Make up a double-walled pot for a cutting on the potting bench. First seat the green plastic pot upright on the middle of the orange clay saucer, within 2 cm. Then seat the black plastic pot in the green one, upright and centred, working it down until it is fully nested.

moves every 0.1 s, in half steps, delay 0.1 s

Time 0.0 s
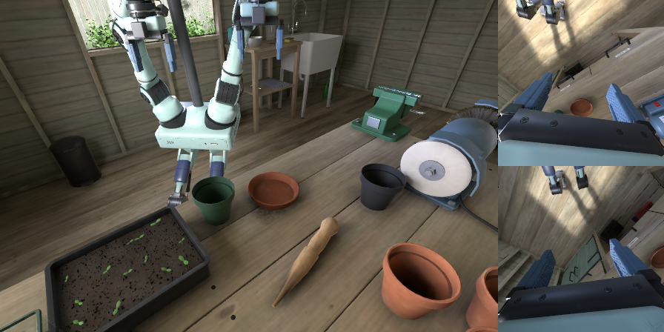C536 R435545429500600500599500487094e399523484 L510540431500600500599500487094e501515497

hold
L494508483496498500500
L484522456489498500500
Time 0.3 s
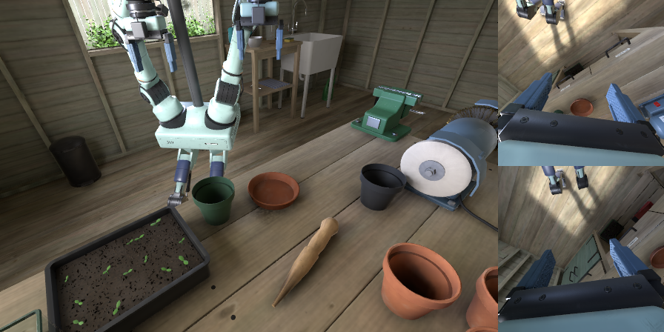C536 R435545429500600500599500487094e399523484 L510540431500600500599500487094e501515497

L472538421480496501500
L460552394472494500500
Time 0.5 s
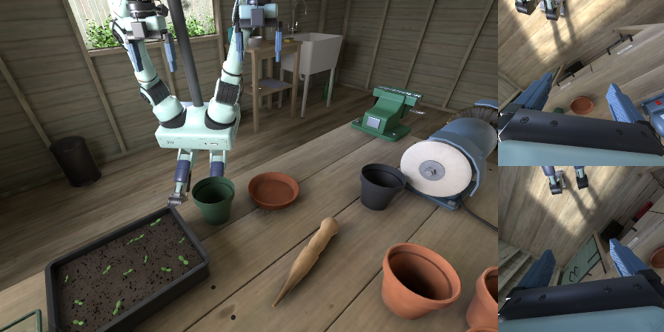C536 R435545429500600500599500487094e399523484 L509542428500600497599500487094e501516497

L453558378467494503500
L450562371465492502500
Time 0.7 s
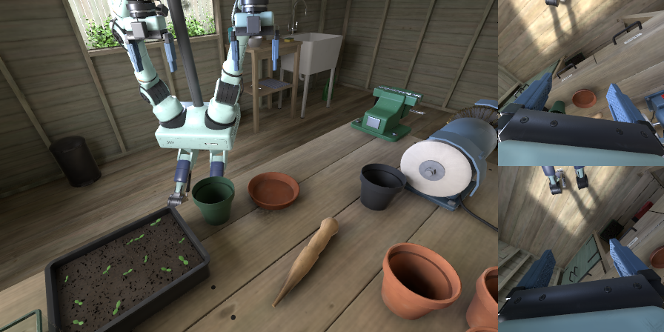C536 R435545429500600500599500487094e399523484 L506546418500599489599499489094e501516495

L451562369465494502500
L451562369463492501500
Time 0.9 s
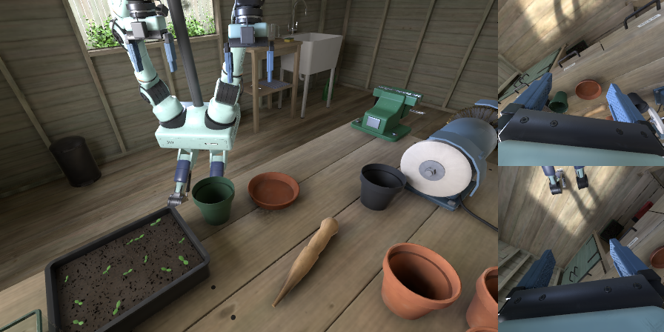C536 R435545429500600500599500487094e399523484 L503550411499598482600499491094e501517492

L451560369463492501500
L451560369463492503500
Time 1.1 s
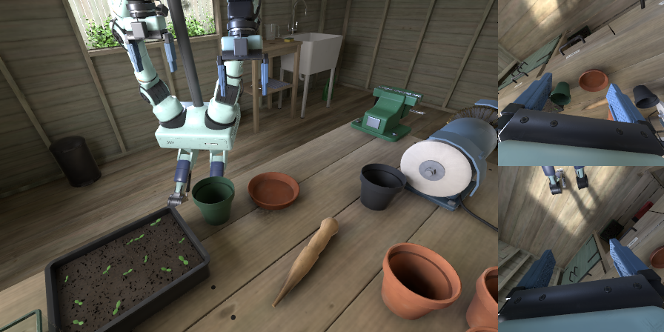C536 R435545429500600500599500487094e399523484 L498557397500595470600498494094e500518488

L451558367463494503500
L451560367463494503500
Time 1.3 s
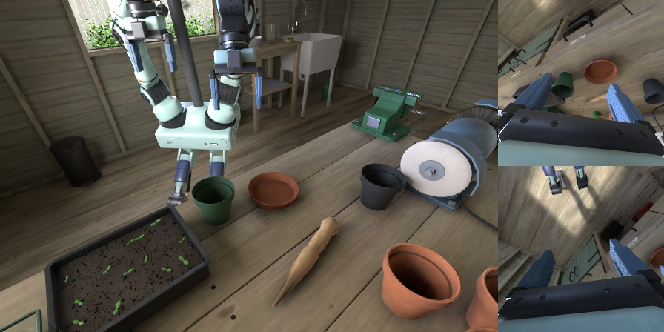C536 R435545429500600500599500487094e399523484 L494562386500592460600498496094e499519484

L451558369463494501500
L452558369463492501500
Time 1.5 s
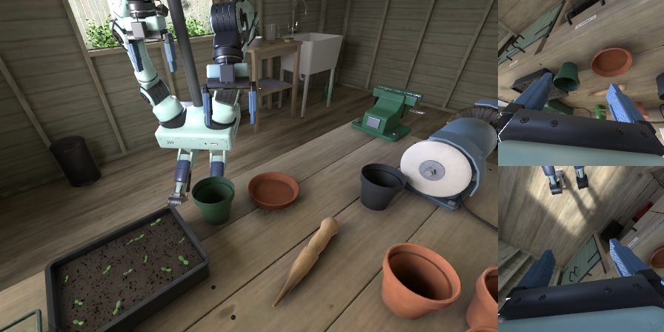C536 R435545429500600500599500487094e399523484 L490567375500587451600499498094e498522479

L455554379465494502500
L460548394470494502500
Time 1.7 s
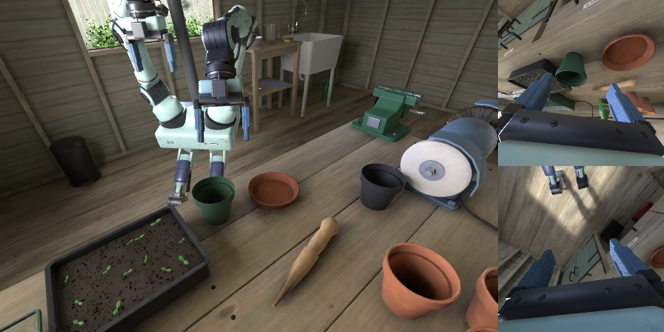C536 R435545429500600500599500487094e399523484 L487570367501583445600499500094e497524474

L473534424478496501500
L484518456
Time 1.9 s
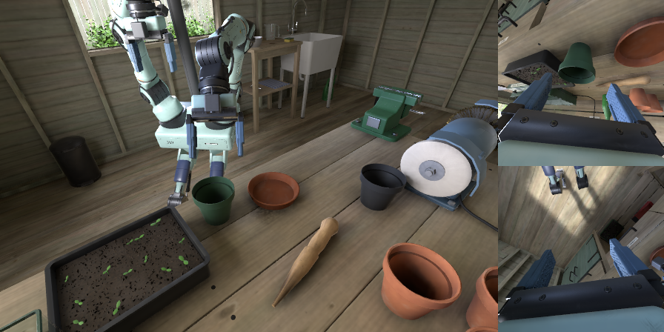C536 R435545429500600500599500487094e399523484 L483575358501578437600500502094e495528468

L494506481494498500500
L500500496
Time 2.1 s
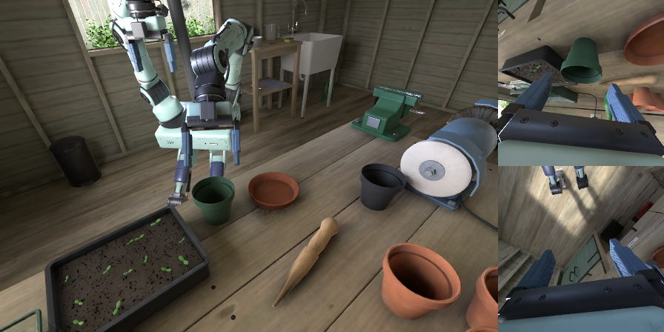C536 R435545429500600500599500487094e399523484 L481577352502575434600500503094e493530465

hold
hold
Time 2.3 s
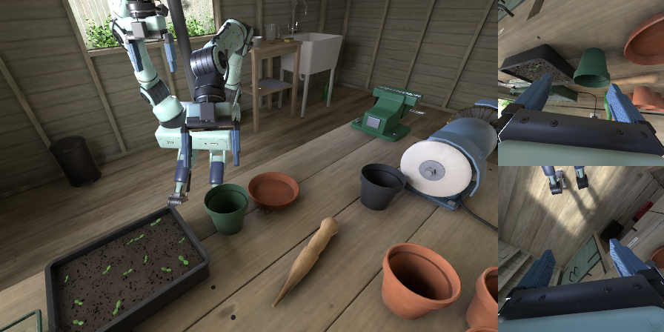C536 R435545429500600500599500487094e399523484 L481577352502574433600500503094e493530465

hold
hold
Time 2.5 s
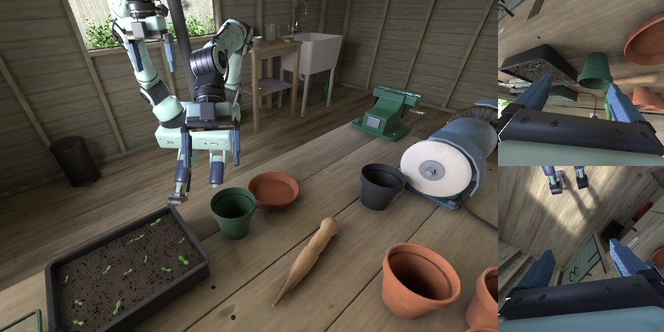C536 R435545429500600500599500487094e399523484 L481577352502574433600500503094e493530465

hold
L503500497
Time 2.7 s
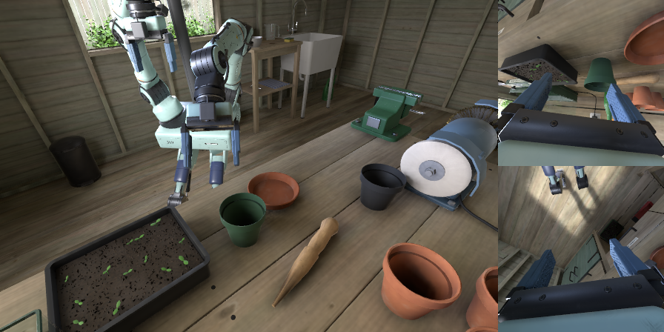C536 R435545429500600500599500487094e399523484 L481577352502574433600500503094e493530465

L519502484494498500500
L537504464485496499500
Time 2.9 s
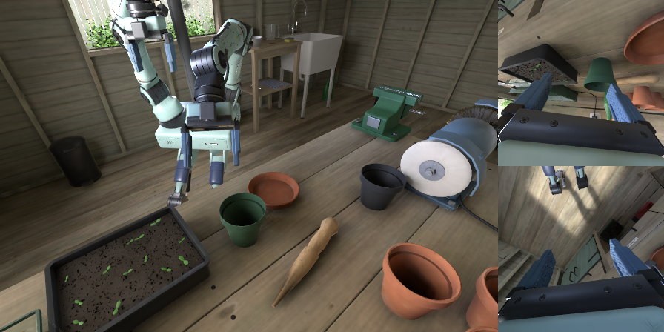C536 R435545429500600500599500487094e399523484 L481577352502574433600500503094e493530465

L556506446477492498500
L569506436473490498500
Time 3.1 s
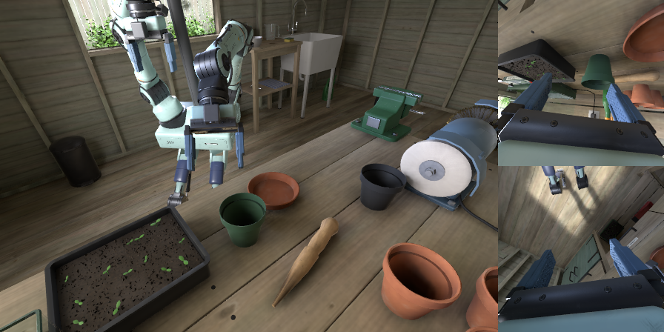C536 R435545429500600500599500487094e399523484 L484577349503571430600500504094e493531464

L566504437473490498500
L558504447477490498500
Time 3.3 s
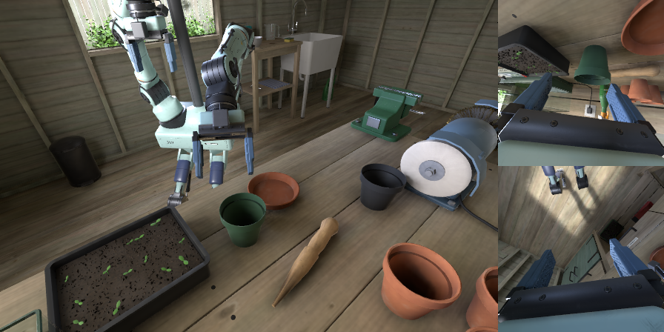C536 R435545429500600500599500487094e399523484 L490578343506566425600500508094e494532462

L537502464485494499500
hold
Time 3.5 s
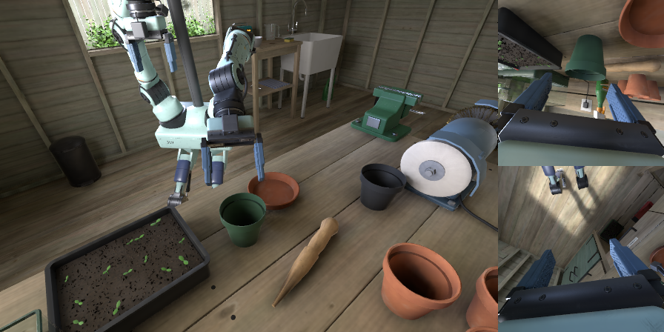C536 R436545429500600500599500487094e399523484 L495578339508561421599500510094e494535460

hold
L501498498498500499500
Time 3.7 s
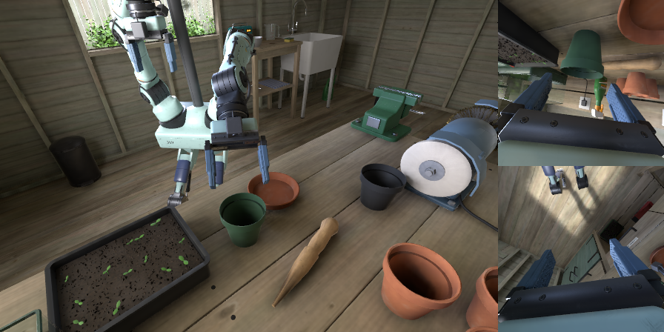C536 R435545429500600500599500487094e399523484 L496578338509559420599500511094e495536459

L500500500
L500500500
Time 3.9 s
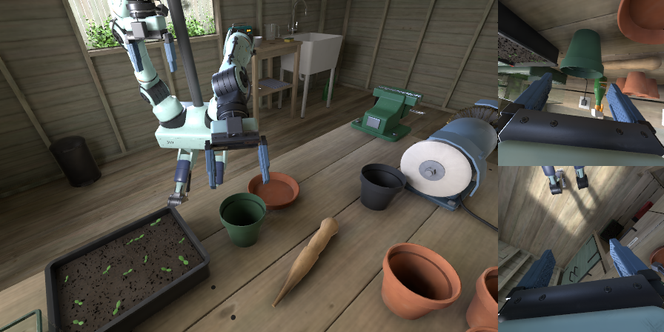C536 R435545429500600500599500487094e399523484 L496578337509559420599500511094e495536459

hold
L502506490
L503520474
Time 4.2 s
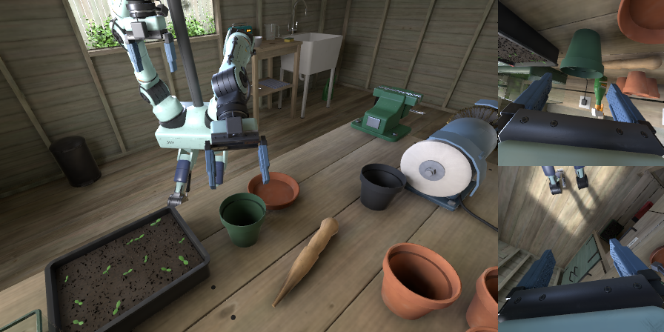C536 R435545429500600500599500487094e399523484 L496578337509559420599500511094e494536459

L505532457
L505536451
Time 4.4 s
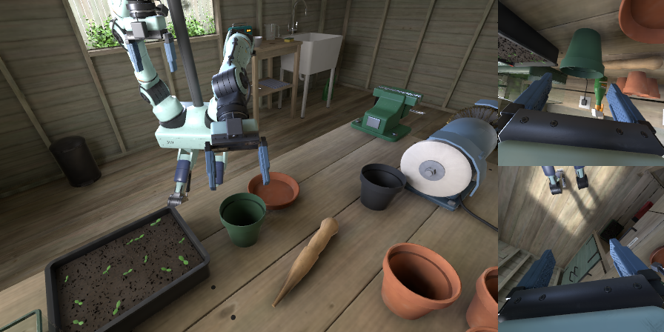C536 R435545429500600500599500487094e399523484 L496579336509559420599500511094e494537458

L505534453
L505532457
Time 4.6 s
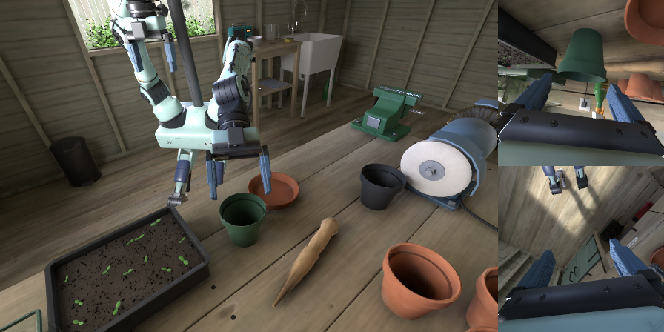C536 R435545429500600500599500487094e399523484 L497582332509559420599500511094e494542454

L504524467
hold
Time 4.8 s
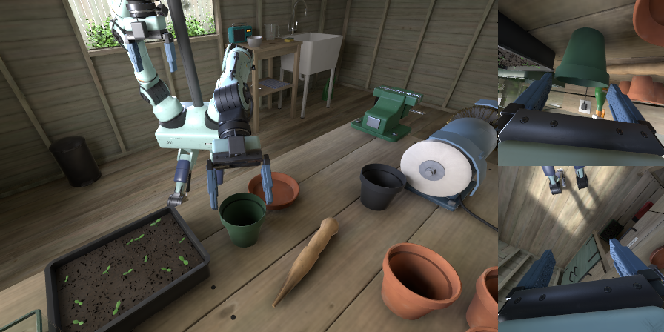C536 R435545429500600500599500487094e399523484 L497585328509559420599500511094e493547450

L503506492
hold
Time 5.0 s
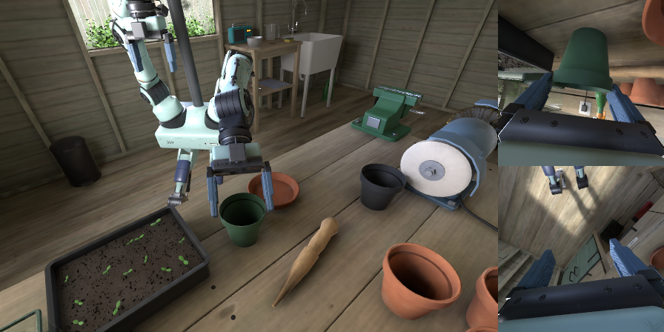C536 R435545429500600500599500487094e399523484 L498587326509559420599500511094e493550448

hold
hold
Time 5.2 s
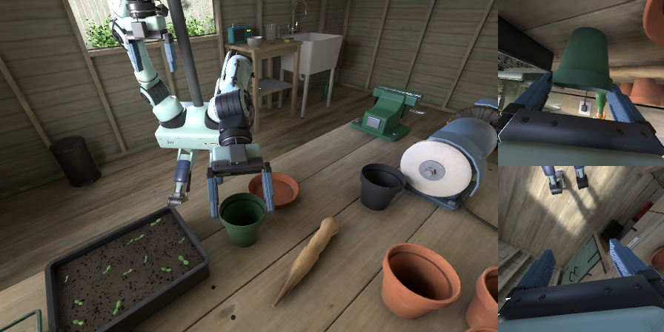C536 R435545429500600500599500487094e399523484 L498587326509559420599500511094e493550448

L498500499500500500497
hold
hold
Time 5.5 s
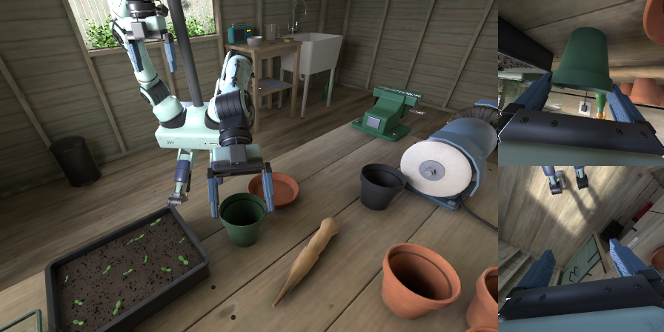C536 R435545429500600500599500487094e399523484 L498587326509559420599500511094e493550448

L500500500500500500497
hold
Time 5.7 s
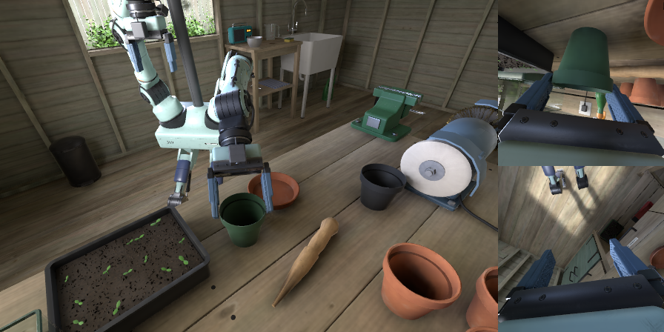C536 R435545429500600500599500487094e399523484 L497587326509559420599500511091e493550448

L502500501500500500497
hold
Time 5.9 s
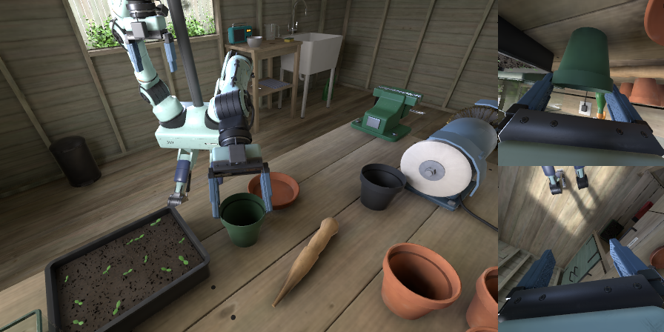C536 R435545429500600500599500487094e399523484 L497587326509559420599500511088e493550448

L500500500500500500497
hold
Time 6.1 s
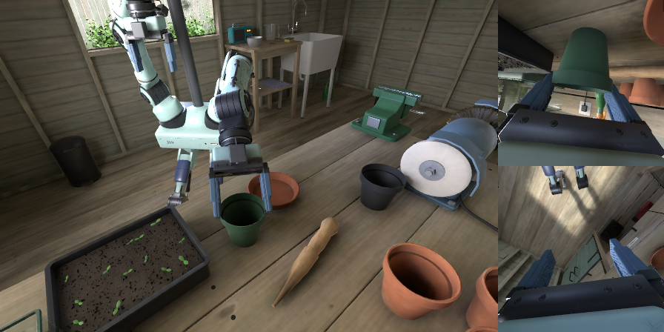C536 R435545429500600500599500487094e399523484 L498587326509559420599500511085e493550448

hold
hold
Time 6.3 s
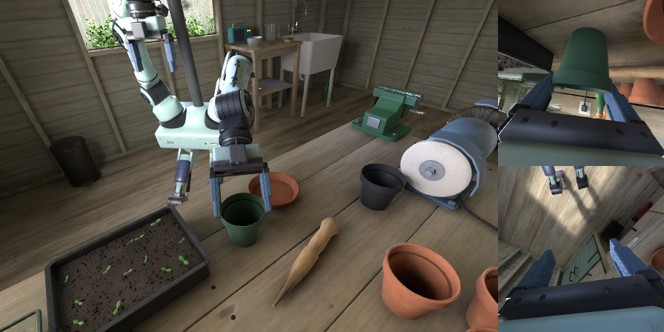C536 R435545429500600500599500487094e399523484 L498587326509559420599500511084e493550448

L500500500500500500497
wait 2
L508482514500498500500
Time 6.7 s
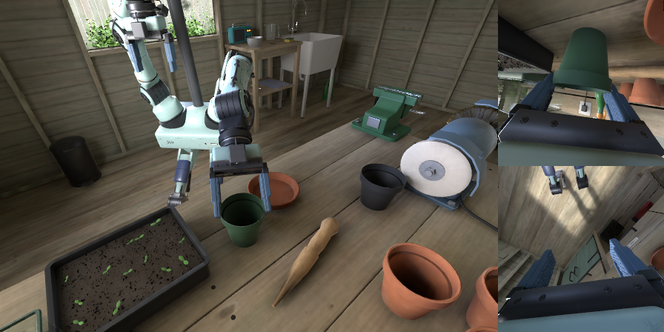C536 R435545429500600500599500487094e399523484 L498587326509559420599500511083e493550448

L519464530500496500500
L532444552500494500500
